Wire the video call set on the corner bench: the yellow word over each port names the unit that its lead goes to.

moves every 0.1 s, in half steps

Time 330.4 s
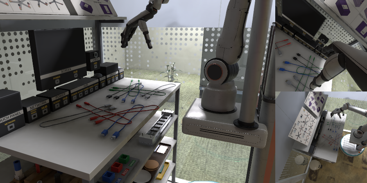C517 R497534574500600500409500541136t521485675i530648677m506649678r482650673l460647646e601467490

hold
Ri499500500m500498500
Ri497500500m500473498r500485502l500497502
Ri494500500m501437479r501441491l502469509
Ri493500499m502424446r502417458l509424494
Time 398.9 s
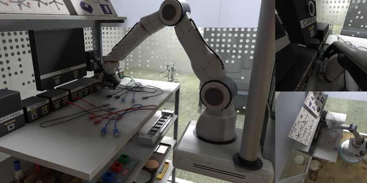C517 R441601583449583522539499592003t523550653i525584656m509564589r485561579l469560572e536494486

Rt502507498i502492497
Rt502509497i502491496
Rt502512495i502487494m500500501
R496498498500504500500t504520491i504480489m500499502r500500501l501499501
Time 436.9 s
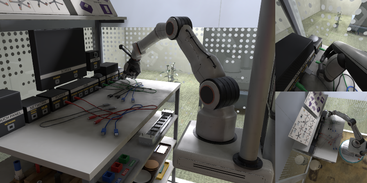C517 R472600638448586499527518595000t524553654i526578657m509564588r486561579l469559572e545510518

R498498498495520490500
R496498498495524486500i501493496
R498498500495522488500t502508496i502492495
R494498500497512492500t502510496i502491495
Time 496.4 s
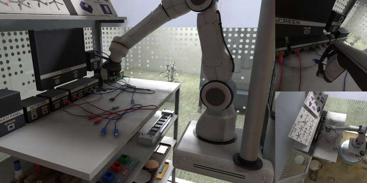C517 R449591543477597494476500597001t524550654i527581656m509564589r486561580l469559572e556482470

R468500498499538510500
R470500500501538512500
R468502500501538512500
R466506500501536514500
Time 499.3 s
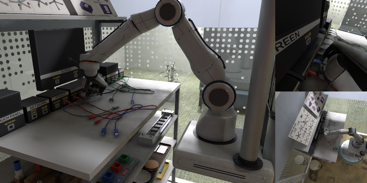C517 R428601547460590516540501592002t523550654i526582656m509564589r486561579l469559572e530494474

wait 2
R500498500t502509496i502491495
R502498500t500501500i500499500
Rt500499500i500501500
R504500500t500498500i500502500
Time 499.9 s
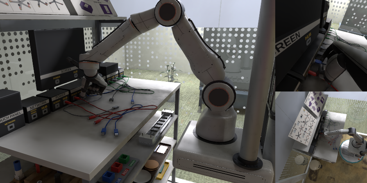C517 R428600547460590517540501592003t523549654i526582657m509564589r486561579l469559572e529494474

R508500497t500498500i500502500
R512500495500500500500t500497500i499502500
R512498493502506502500i499502499
R512496493504510504500t500499500i500502499
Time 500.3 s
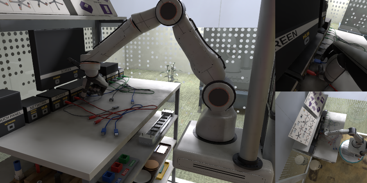C517 R429601547460590518542501591008t523546654i525586657m509564589r486561579l469559572e530493474

R510500495502510504500
R510502497502510504500m500499502r500499501l500499501
Rt501500500m500499508r500498506l501498505
Rm500497510r500498505l500498504
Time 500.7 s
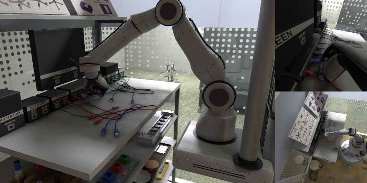C517 R431601546459588522547500588008t523546654i525587656m509563592r486560581l469558574e530494473

Rm500498511r500498509l501498508
Rm500499507r500500506l500499505
Rt501503500i500498500m500501506r500499508l501499507
R500498506t501505500i501496500
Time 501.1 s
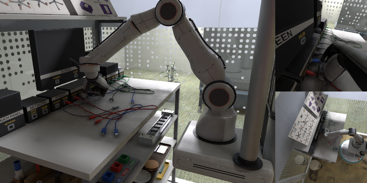C517 R431601546459588522547500588006t524547654i525587656m509561603r486558591l469556582e530494473

R501498512i500496500
Rt500503500i500496500
Rt500502500i500496500
Rt500502500i501495500
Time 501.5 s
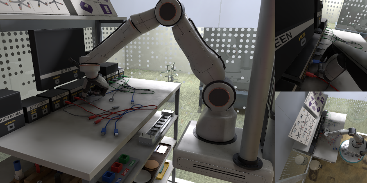C517 R431601547459588522547500588000t524551654i526583656m509562605r486558594l470556584e530494473

Rt500503500i501495500
Rt500503500i501495500
Rt500502499i500497499
R498500496t501509496i501491495m500500497r500500497l500500497
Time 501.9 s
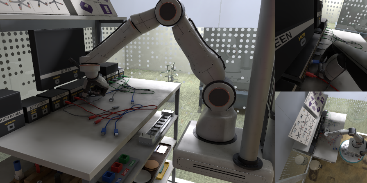C517 R431601547459588522547500588000t524552655i526579658m509562605r486558594l470556584e530494473

R493500492t502515492i503486491m500499495r500500496l501500496
R492498495t502517492i503485491r500500496l501501496
R490496501t502516492m500500495r500500496l501501496
R490496503m500500495r500500496
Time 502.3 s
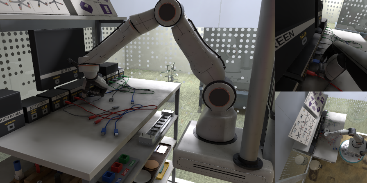C517 R430601546459588522547500588000t523553655i526577656m509561599r486558589l470557580e529494473

R488496503i503486493r500501496l501501497
R486496505m500500496r499501496l500501497
R484496505m500500496r499501496l500501497
R480494503i501486493m500500496r499501496l500501497
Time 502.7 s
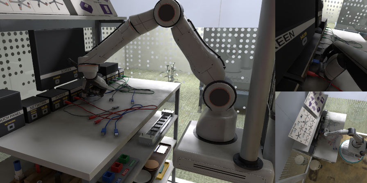C517 R429601547459588522548500588000t524556654i528576655m509562594r486558584l470558575e528495473

R480494501m500501496r500501497l500501497
R482494503t503514493r500501497
R480496505m500502498r500502498
hold
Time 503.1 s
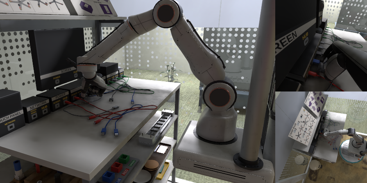C517 R428601547459589522548500588000t523556654i526576655m509563590r486559580l469559573e527496474

hold
R492496503
R502498498t503507495i501493496m500500503r500499502l501499502
R506500498t502495499i499506500m500499506r500499505l501499505
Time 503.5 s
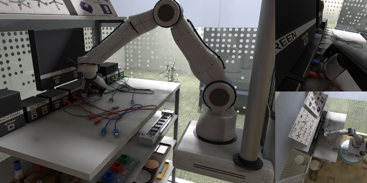C517 R428601547458588522548500588000t523556654i526576656m509564590r486560580l469559573e528495473

R508500495t501486501i498515501m499498513r500499509l500499507
R514498495t501485502i498516501m499499507r500498507l500498505
R516494493t500487503r500499503l500499503
R521486491t500491500i500503500m500500503r500500503l500500502
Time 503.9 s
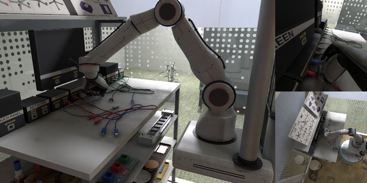C517 R430601546459588522547500588014t525542655i525592656m509562599r486558589l469556580e530494473

R529474488500498500500t500498500m500500503r500500503l501500502
R531466490498490496500t500502499m500500503l501500502
R528468494497480492500m500500503r500500503l501500502
R524478500495472490500r500499502l500500502
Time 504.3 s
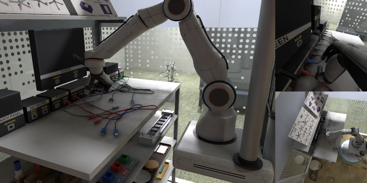C517 R436596544459589519543500590016t525540655i525592656m509562603r486558592l470556582e538489471

R522486504495468488500m500500502l500499502
R520490505495466488500
R518490505497464488500l501499501
R518492505499464490500
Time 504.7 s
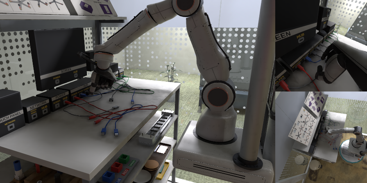C517 R440594544464593507519500598015t525541654i525592656m509562605r486557594l469556584e546485471

R518494505499464490500
R516494505499466490500
R516494505499464492500
R516496505500464494500
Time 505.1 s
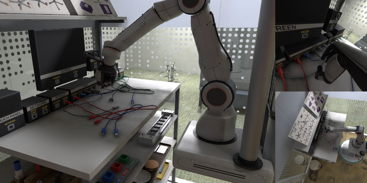C517 R444593544472596497488500599015t525541654i525592656m509562605r486557594l470555585e551484471

R517496507502464496500
R516496505502464496500
R514498505500466496500
R514498505500468498500
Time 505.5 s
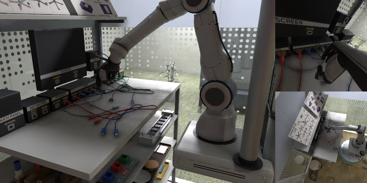C517 R447593545477597490463500593015t525541654i525592656m509562605r486557594l470555585e555483472

R512498505500472500500
R512498503500476502500
R510498503500476502500
R512498503498476502500
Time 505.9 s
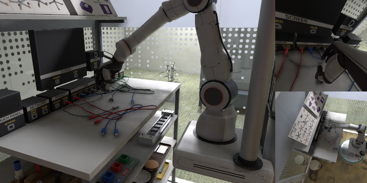C517 R449593546479597486445500584015t525541654i525592656m509562605r486557594l470555585e557483474

R510498503498476502500
R510500503496476502500
R510500503496474502500
R510500501496474504500
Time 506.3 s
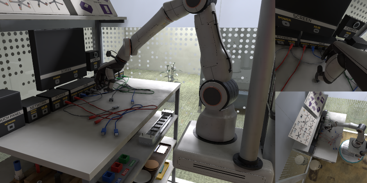C517 R451593546481596481430501572015t525541654i525592656m509562605r486557594l470555585e557483476

R512500503494470506500
R514502505492466507500
R514502505490464507500
R514500505488464507500
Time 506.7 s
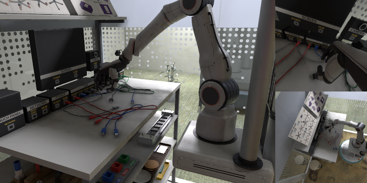C517 R454593547483594472415500553015t525541654i525592656m509562605r486557594l470555585e555485482

R514502505486464507500
R514504505486464505500
R516506503484464503500
R516506503484466503500
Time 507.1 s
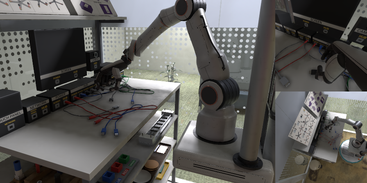C517 R457593547488591460404500528015t525541654i525592656m509562605r486557594l470555585e551490493

R516508505484466503500
R518508505484466501500
R520512505484470501500
R520512505486476499500
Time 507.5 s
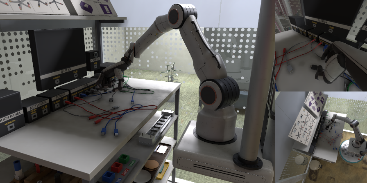C517 R461595548497586449400499504015t525541654i525592656m509562605r486557594l470555585e546499505

R514508501492486499500
R508502499
hold
hold
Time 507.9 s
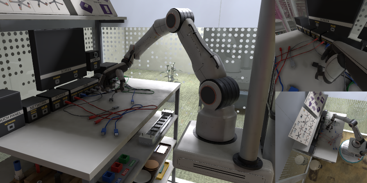C517 R463596548501584446400500498015t525541654i525592656m509562605r486557594l470555585e545502508

hold
hold
R500498496
hold
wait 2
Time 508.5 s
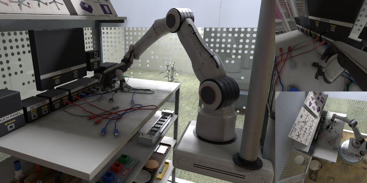C517 R463596548501584446400500498015t525541654i525592656m509562605r486557594l470555585e544502508

R501508482500498500500
R502520466
R500532466
R500536476500498500500
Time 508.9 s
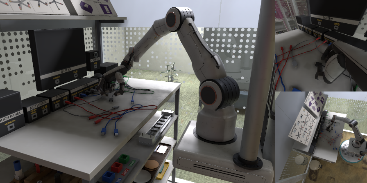C517 R463600543502584446400500497015t525541654i525592656m509562605r486557594l470555585e544501507

R501532488
R502524496
hold
R504508498
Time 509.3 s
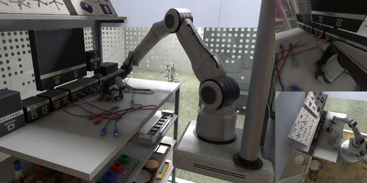C517 R462605542502584445400500497014t525541654i525592655m509562605r486557594l470555585e543502508

R504508498t499504499i499497499m500500498r500500498l500501498
Rt499508498i500494498m500500495r500500496l501500496
Rt500511497i501490497r500500496l501501496
Rt500510497i502490497m500500495r500500496l501501496
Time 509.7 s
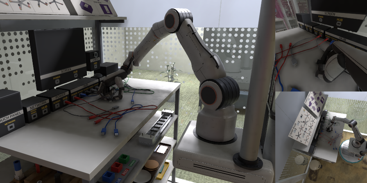C517 R462605542502584446400500497005t526548652i526586653m509562600r486557590l470556581e543502508

R504502498t500509498i501492498m500500496r500500496l501501496
R504486498i501492498m500500496r500500496
R502466498500502500500t500509497i501491497m500500496r500501496l500501497
R498436498502508500500i501491497m500500496r499501496l500501497
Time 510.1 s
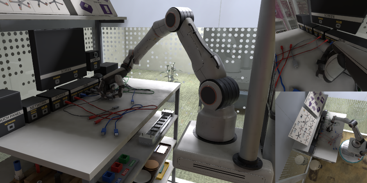C517 R462601542501584446400500498004t525549653i525586655m509562595r487557585l470557576e544501507

R496420498506516500500t500505499i501494499m500500496r499501496l500501497
R488426499512524499500t500504499i501495499m500501496r499501497l500501497
R480444497514532499500t500505498i501494498r500502498
R474460498514536499500t500507497i501492496m500502498r500502498l500501498
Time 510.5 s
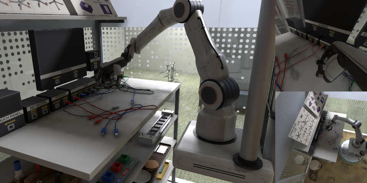C517 R459588542493587452401501515004t525549654i525586656m509563590r486558581l469559573e550491495

R472472496516536497500t501508497i502491496l500501499
R474478496516536497500t501509496i502490495r499502499
R476480496514536497500t502511495i502489494r499502499
R480482497512538495500
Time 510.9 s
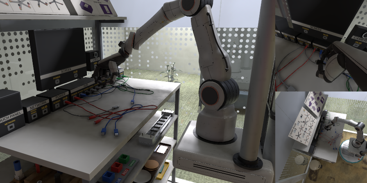C517 R452583542484592465410501544005t525549654i525586655m509564589r485561579l469560572e555485484

R480484497512538495500t502512495i502488495
R480486497512538495500
R480486495510536495500
R482486495508534495500
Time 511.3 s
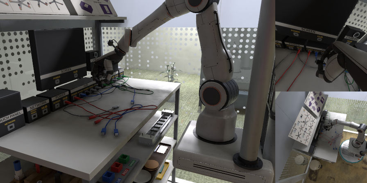C517 R448580543479595475426501567005t525549654i525586656m509564589r485561579l469560572e559482475

R484486497506532496500
R486488497506530498500
R486488497504530498500
R486490497502532500500
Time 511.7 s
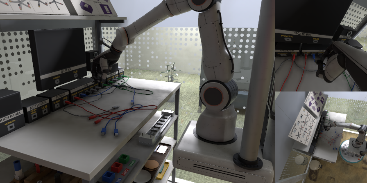C517 R445578543476595482443501582005t525549654i525586656m509564589r485561579l469560572e560482471

R484488499502532500500
R484488497502532500500
R484488497500534502500
R484490497500538504500
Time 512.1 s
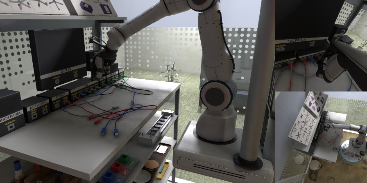C517 R441576543470595489466501594005t525549654i525586656m509564589r485561579l469560572e559482469

R482490499500538504500
R482490499500538506500
R482492501499538508500
R482494501501538510500
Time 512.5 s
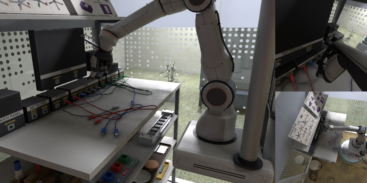C517 R437574544463593497494501600005t525549654i525586656m509564589r485561579l469560572e555482469

R480494501501538510500
R480494501501536512500
R480496501503536512500
R480496503503536512500
